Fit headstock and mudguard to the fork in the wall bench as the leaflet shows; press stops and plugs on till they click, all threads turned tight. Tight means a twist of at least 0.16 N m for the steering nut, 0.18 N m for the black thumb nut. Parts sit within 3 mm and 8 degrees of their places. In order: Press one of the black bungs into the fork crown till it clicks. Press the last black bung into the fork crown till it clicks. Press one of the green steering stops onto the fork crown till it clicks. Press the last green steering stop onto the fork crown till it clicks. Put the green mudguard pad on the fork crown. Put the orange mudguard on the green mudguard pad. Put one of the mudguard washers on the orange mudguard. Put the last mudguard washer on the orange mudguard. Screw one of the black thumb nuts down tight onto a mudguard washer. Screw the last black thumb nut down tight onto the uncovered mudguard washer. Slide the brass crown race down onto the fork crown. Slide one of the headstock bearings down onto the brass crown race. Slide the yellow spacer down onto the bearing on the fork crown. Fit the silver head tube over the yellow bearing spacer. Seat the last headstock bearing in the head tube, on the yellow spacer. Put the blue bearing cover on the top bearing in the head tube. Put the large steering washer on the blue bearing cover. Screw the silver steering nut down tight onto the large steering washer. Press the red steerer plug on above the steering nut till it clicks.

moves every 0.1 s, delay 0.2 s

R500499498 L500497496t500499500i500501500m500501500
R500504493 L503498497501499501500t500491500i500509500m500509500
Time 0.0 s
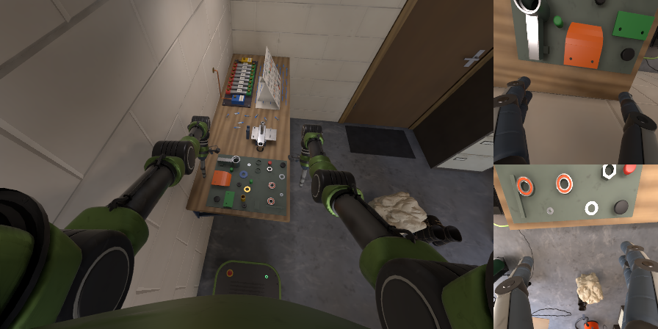C558 R572712372500600500508500600126t500425646i512574647m488574647e565626308 L448712385500600500492500400126t500575645i512426647m488426647e449614326

R501512487499501500500 L507499499503496502500t500488500i500512500m500512500
R502526475 L515500501506493504500t500489500i500511500m500511500
R503539464498502500500 L522501503509489506500t500489500i500511500m500511500
R504548454497502500500 L528500503510486507500t500489500i500511500m500511500
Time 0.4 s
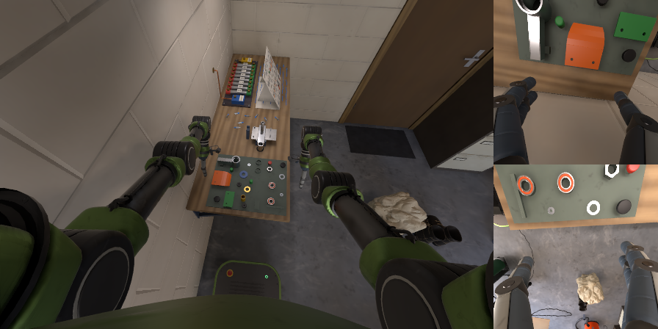C558 R572714370500600499508501600126t500425646i512574647m488574647e565626308 L449712386499600501494501400113t500566646i512436647m488436647e449614326

R503552449497502501500 L531498501511484507500t500489500i500511500m500511500
R503552446497502501500 L533495499511483506500t500489500i500511500m500511500
R502552444497502501500 L534493496512482505500t500489500i500511500m500511500
R501550442497502500500 L534490493511481504500t500489500i500511500m500511500
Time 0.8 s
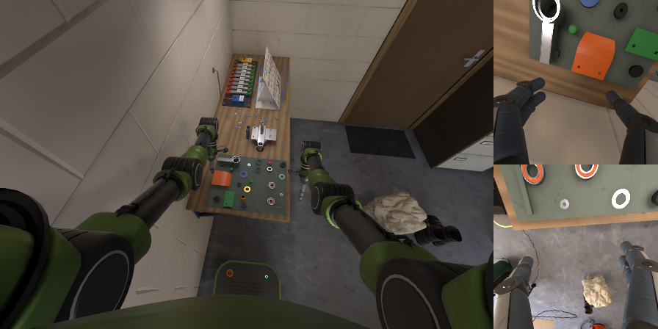C558 R573728358500600496510504599126t500425646i512574647m488574647e565632301 L457712388491599511508511401089t500553646i512448647m488448647e453624319

R500549441497502500500 L535488490511481503500t500489500i500511500m500511500
R499548440498502500500 L535485486510481502500t500489500i500512500m500512500
R498546439498503500500 L536483483510481501500t500496499i500503499m500503499
R498545437498503500500 L537481480509480500500t500482496i500514498m500514498
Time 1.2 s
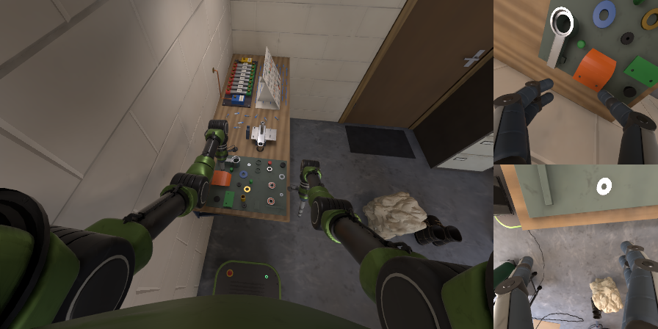C558 R573744341499600493512507599126t500425646i512574647m488574647e566640292 L467710387483597519526523406063t500541646i512460647m488460647e458633309

R497543436498503500500 L537479477509480499500t500497499i500503499m500503499
R496541436 L537477474508480498500t500483496i500514498m500514498
R495540435499503500500 L537475470507480497500t500504502i500499501m500499501
R494538434499503500500 L538473467506480496500i500498501m500498501
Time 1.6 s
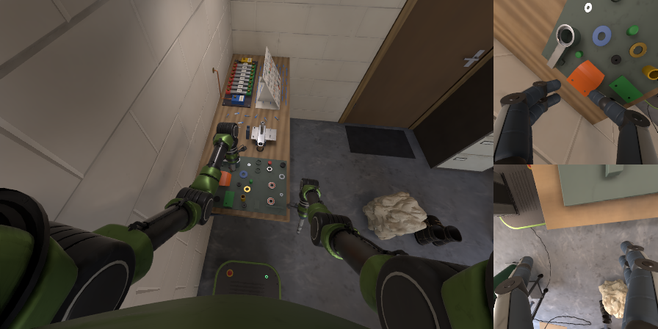C558 R573758322499600491515509598126t500425646i512574647m488574647e565646282 L479704381478594525544533416042t500529644i512470646m488470646e461640299

R493537433499503500500 L538472464504479495500
R492535432499503500500 L538471462503479494500
R491533431500503500500 L538470461502480493500
R490532431500503500500 L537470459501480492500
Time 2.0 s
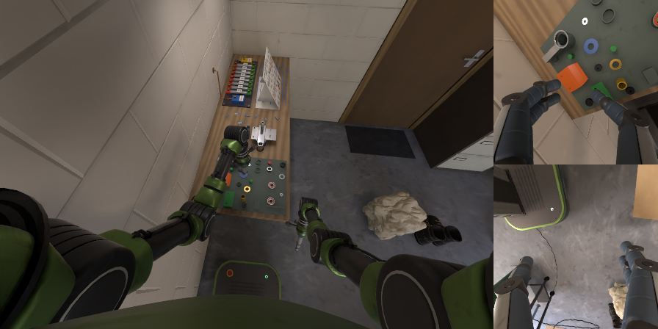C558 R571769305498599490518510598126t500425646i512574647m488574647e564651271 L489697373476593526560536428044t500531646i512470646m488470646e463646290

R489530430500503500500 L537469457500481492500
R488529430501504500500 L536469456499482491500
R487527429501504500500 L535469456498483491500
R485525429502504500500 L534469456496483490500
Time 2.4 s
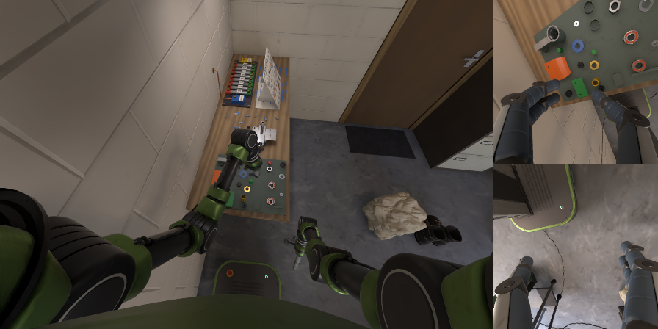C558 R568780282498599490521511597126t500425646i512574647m488574647e563654260 L502687360478595523578531446046t500532646i512469647m488469647e464649282

R484524428503504499500 L534470455495484490500
R482522428504505499500 L533470455494485489500
R481521428505505498500 L533470454493486489500
R479519428507506498500 L532469454492486489500
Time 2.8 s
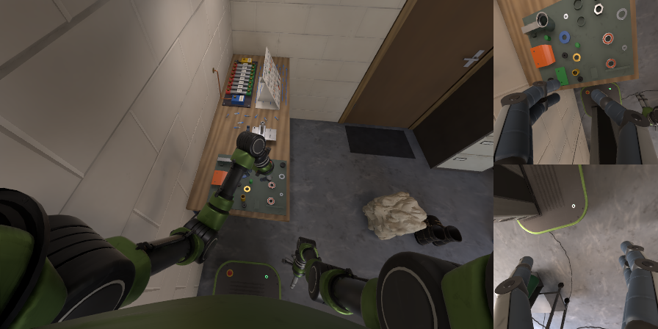C558 R564789261497600492526509596126t500425646i512574647m488574647e560656248 L513678347484597516589521460046t500532646i512469647m488469647e464651277

R477518428509507497500 L531469454491487489500
R477515435510507496500 L528472458491489491500
R479512448511507495500 L523476464492491492500
R485508465509505496500e486497477 L516483475494494494500
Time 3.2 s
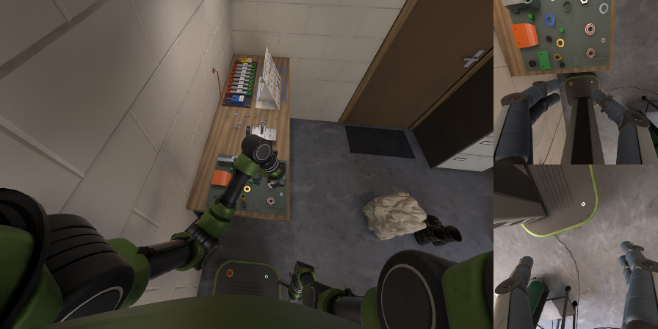C557 R558795239499600499532501595126t500425646i512574647m488574647e556657235 L523668333494600507596508472046t500532646i512469647m488469647e465652273

R491504480e490498487 L509490485
hold
hold
hold
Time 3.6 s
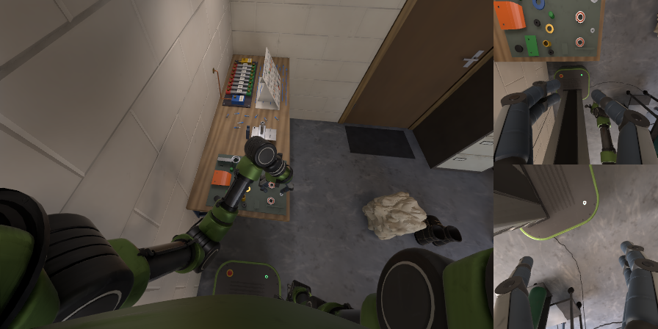C557 R554797229503600508537491593126t500425646i512574647m488574647e552656227 L529663326500600501598500478046t500532646i512469647m488469647e466652272

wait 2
L499499499
hold
L498499499
hold
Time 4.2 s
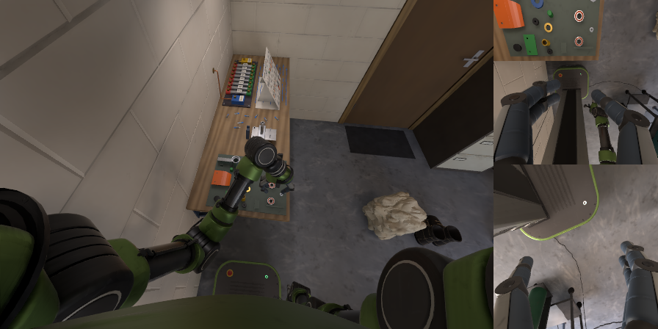C557 R553797228503600508537491593126t500425646i512574647m488574647e551655226 L529663325500600500598500478046t500532646i512469647m488469647e466652271

hold
L499499498
hold
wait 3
B501497503
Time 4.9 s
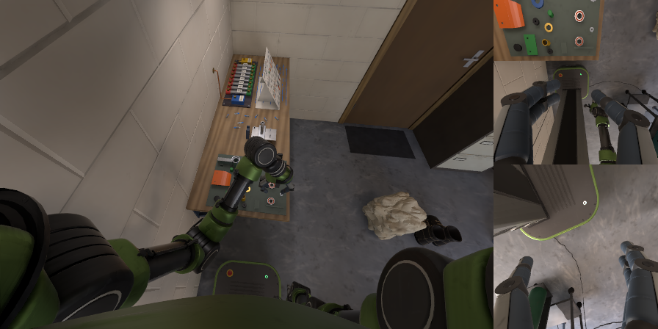C557 R553797228503600508537491593126t500425646i512574647m488574647e551655226 L529663325500600500598500478046t500532646i512469647m488469647e466652271

B502493507
B503488512
B504484516
B506479521
B507474526
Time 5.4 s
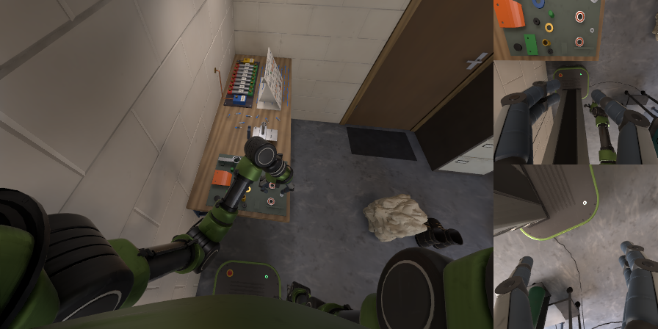C557 R554797228504600508537491593126t500425646i512574647m488574647e552655226 L529663325500600500598500478046t500532646i512469647m488469647e467652271

B509470531
B510466536
B511462540
B512458544
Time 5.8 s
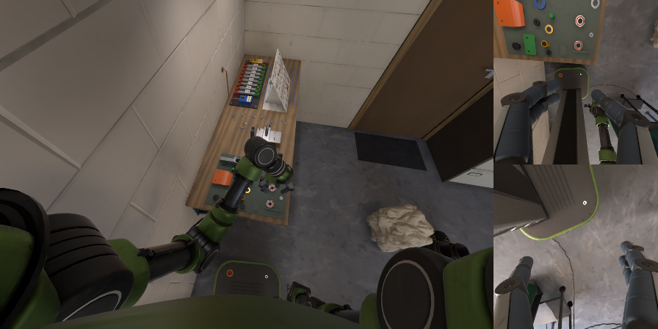C557 R554797229503600508537491593126t500425646i512574647m488574647e552655226 L529663325500600500598500478046t500532646i512469647m488469647e466652271

B514454547
B515451551
B516447554
B517444558
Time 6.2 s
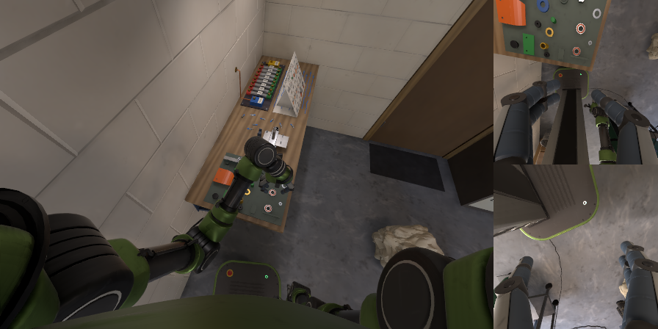C557 R554797229504600508537491593126t500425646i512574647m488574647e552655226 L529663325500600500598500478046t500532646i512469647m488469647e466652272

B519441561
B520439564
B521437566
B521435568
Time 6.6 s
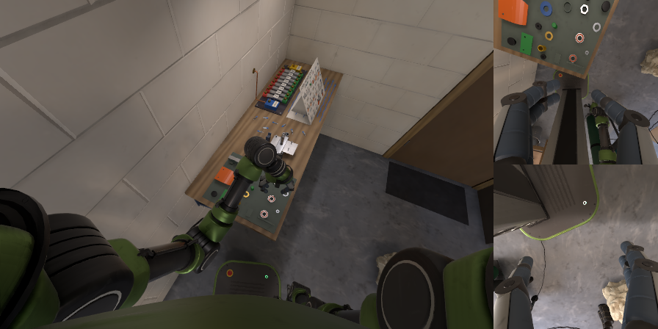C557 R554797229503600508537491593126t500425646i512574647m488574647e552655227 L529663325500600500598500478046t500532646i512469647m488469647e466652272

B522433570
B522431572
B523430573
B523429574
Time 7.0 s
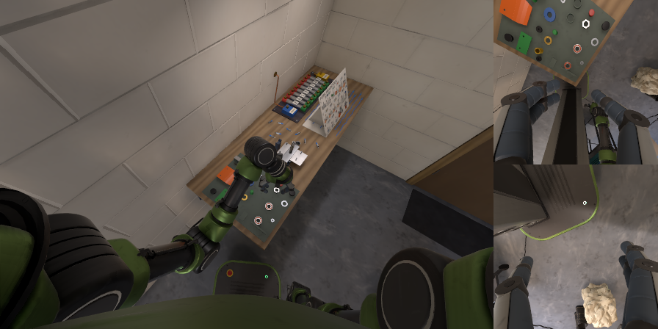C557 R553797229503600508537491593126t500425646i512574647m488574647e555655228 L529663325500600500598500478046t500532646i512469647m488469647e468652271

B524429575
B524428576
B524428575
B523428575
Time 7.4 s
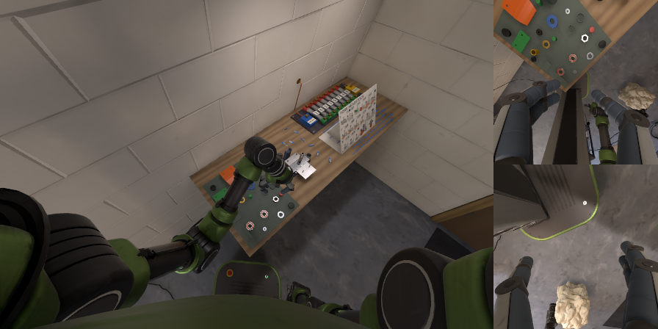C557 R553797229503600508537491593126t500425646i512574647m488574647e551655227 L529663325500600500598500478046t500532646i512469647m488469647e465652272

B523429574
B523430573
B522432572
B522433570
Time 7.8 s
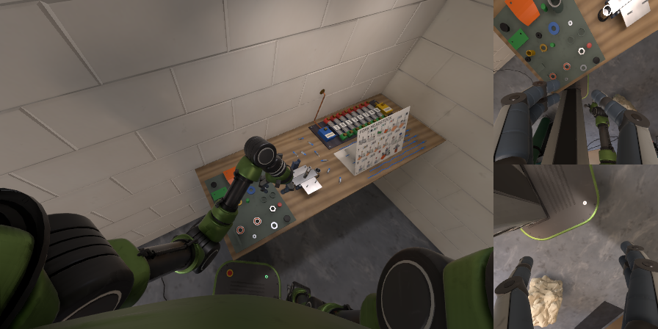C557 R553797229503600508537491593126t500425646i512574647m488574647e555655228 L528663325500600500598500478046t500532646i512469647m488469647e468652271

B521435568
B521436566
B519439564
B518441561
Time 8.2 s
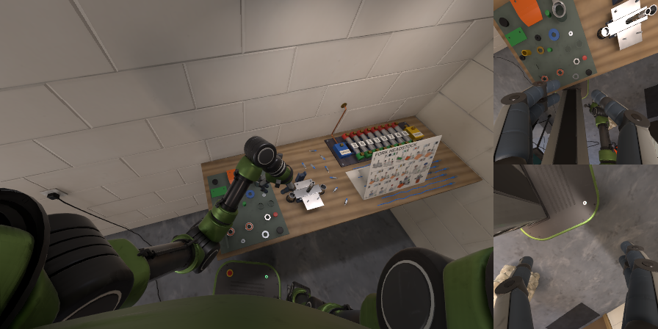C557 R553797229503600508537491593126t500425646i512574647m488574647e551655227 L529663325500600500598500478046t500532646i512469647m488469647e465652272

B517444558
B517447555
B516451552
B514455548
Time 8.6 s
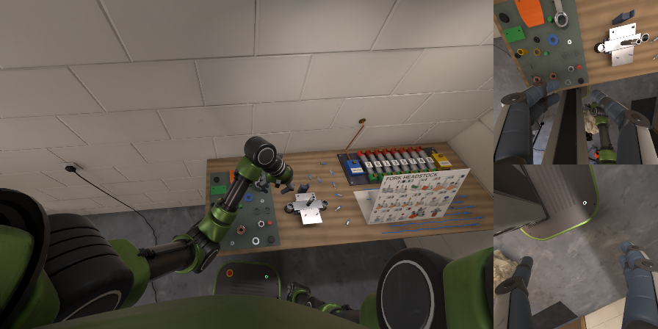C557 R553797229503600508537491593126t500425646i512574647m488574647e554655228 L528663325500600500598500478046t500532646i512469647m488469647e467652271

B512458543
B511461539
B510465535
B509470531
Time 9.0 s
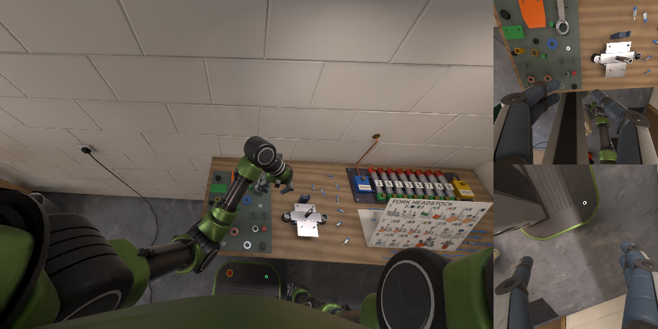C557 R553797228503600508537491593126t500425646i512574647m488574647e551655226 L528663325500600500598500478046t500532646i512469647m488469647e465652271

B507475527
B506479522
B504484517
B503488512
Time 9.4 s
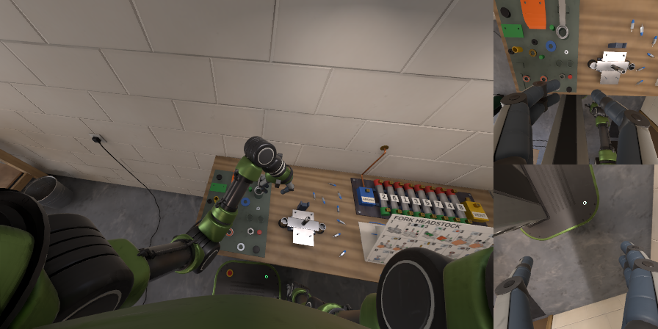C557 R553797228503600508537491593126t500425646i512574647m488574647e552655227 L528663325500600500598500478046t500532646i512469647m488469647e465652271

B502493507
hold
hold
hold
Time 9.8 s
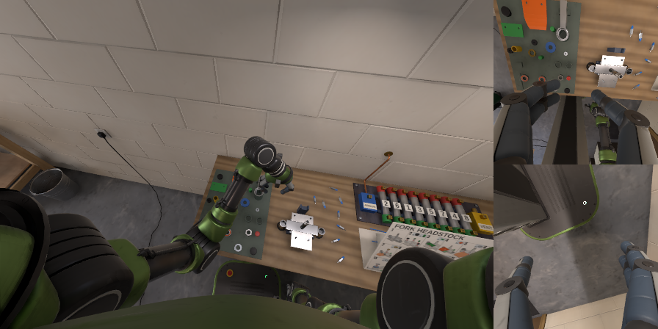C557 R553797228503600508537491593126t500425646i512574647m488574647e551655226 L528663325500600500598500478046t500532646i512469647m488469647e465652271

hold
hold
hold
hold
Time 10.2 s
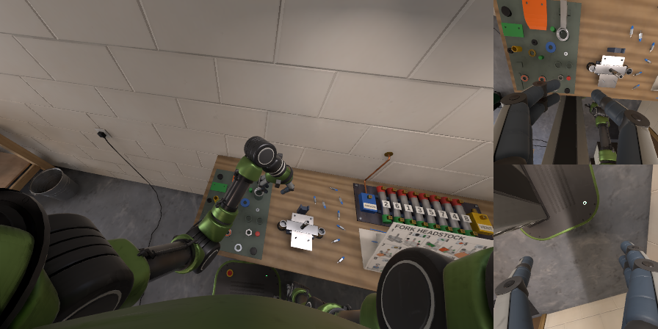C557 R554797228503600508537491593126t500425646i512574647m488574647e552655226 L529663325500600500598500478046t500532646i512469647m488469647e466652271

R500502499e500503500 L500502499
R499508499e500509500 L499508499e500509500
R499517499e500517501 L499517499e500517500
R500527500e504525509 L499526499e499525499
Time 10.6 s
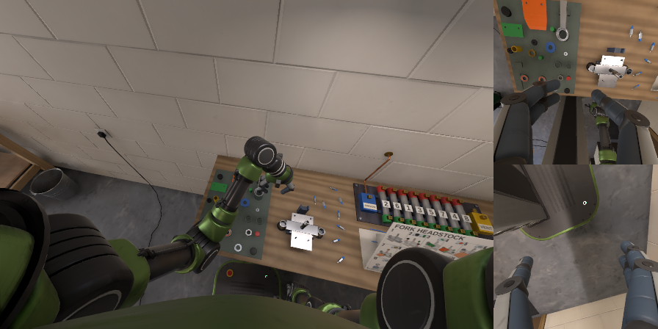C557 R553797228503600508537491593126t500425646i512574647m488574647e551655226 L529663325500600500598500478046t500532646i512469647m488469647e465652271

R500533500e508531517 L499533499e498529498
R500535500e509532519 L499534499e498530498
R500532499e505531510 L499532499e499530499
R500531499e504530507 L499530499e500530499
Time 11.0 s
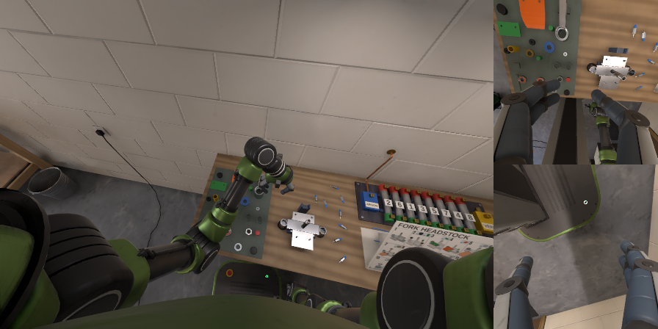C557 R554798229503600508537491593126t500425646i512574647m488574647e553656229 L529664325500600500598500478046t500532646i512469647m488469647e465652271

R500530499e502530504 L499529499e500530500
R499529500e500530500 L499528498e500530500
R500529500e499529499 L499528498e500529500
R499527499e496528491 L500527499e501529501
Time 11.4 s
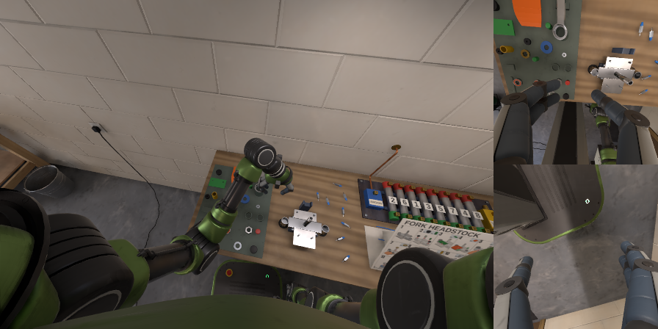C557 R553799228503600508537491593126t500425646i512574647m488574647e554656232 L529665325500600500598500478046t500532646i512469647m488469647e465653270

R500522499e489526478 L500522499e502528503
R500514499e490518478 L500514499e502520503
R500507499e492510484
hold
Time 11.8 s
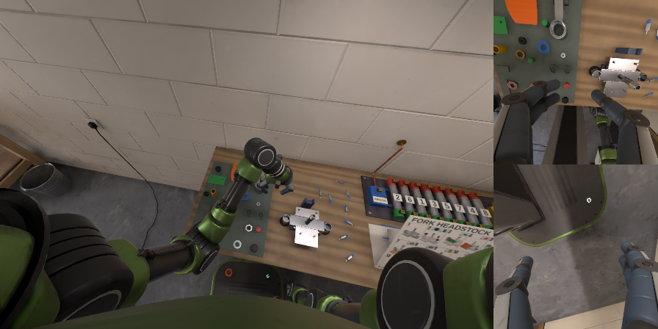C557 R553799228503600508537491593126t500425646i512574647m488574647e553656230 L529664325500600500598500478046t500532646i512469647m488469647e465653271

hold
hold
hold
L495505491
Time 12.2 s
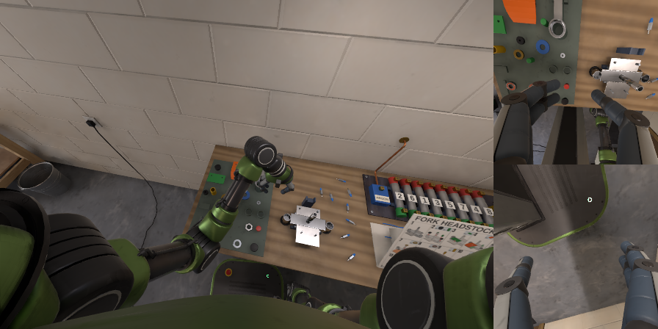C557 R553797228503600508537491593126t500425646i512574647m488574647e551655226 L529663325500600500598500478046t500532646i512469647m488469647e466652271

L491510482
L485521469
L481531459
L478539453
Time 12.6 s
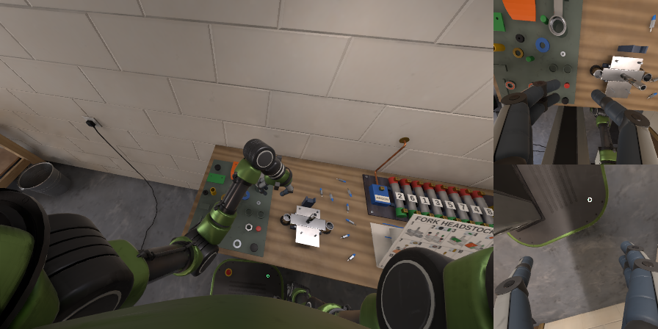C557 R553797228503600508537491593126t500425646i512574647m488574647e551655226 L527665322500600500598500478046t500532646i512469647m488469647e464653269

L478543451500499500500
L478545451
L478547452
L478548453
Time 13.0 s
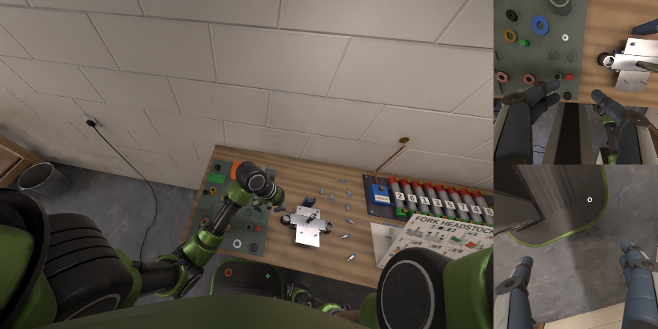C557 R554797228503600508537491593126t500425646i512574647m488574647e551655226 L522676309500600500598500479046t500532646i512469647m488469647e454656256

L478550454
L479551455
L481551458500499500500
L484548465
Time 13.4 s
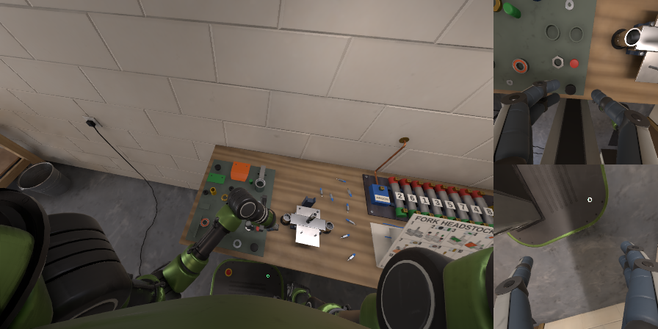C557 R554797229503600508537491593126t500425646i512574647m488574647e551655226 L515691295500600500598500479046t500532646i512469647m488469647e440656241

L487543474
R500500500 L492534484
L496525492
L499516497
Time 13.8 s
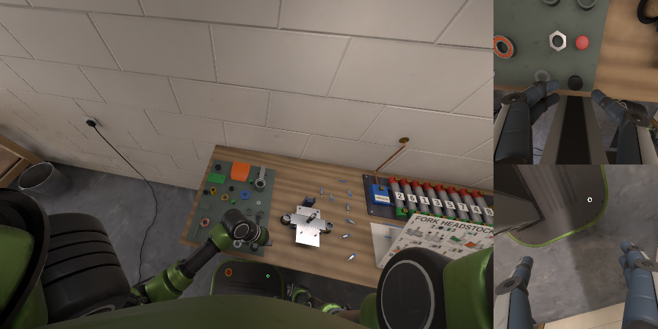C557 R554797229504600508537491593126t500425646i512574647m488574647e552655226 L511704285500600500598500480046t500532646i512469647m488469647e429653233

L500509499
hold
hold
hold
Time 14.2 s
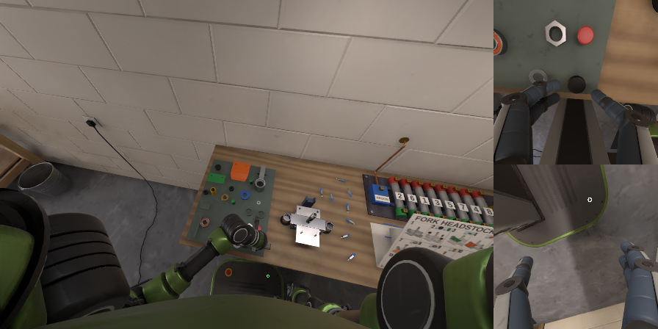C557 R554797229503600508537491593126t500425646i512574647m488574647e551655226 L510711283500600500598500480046t500532646i512469647m488469647e427653231

hold
hold
L500500500
L500501500
L501501501
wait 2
L500500500
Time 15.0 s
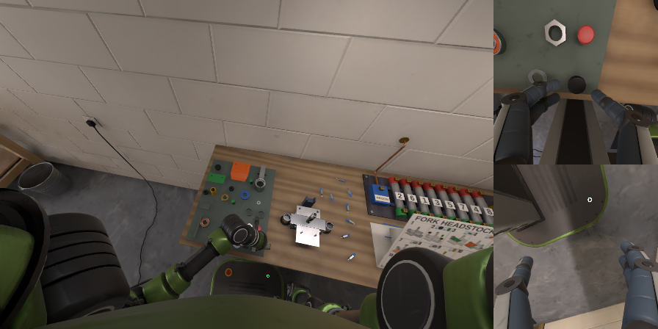C557 R554797229503600508537491593126t500425646i512574647m488574647e551655226 L510711283500600500598500480046t500532646i512469647m488469647e427653231

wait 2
L500506498
L500512497
L500518497
L499519498
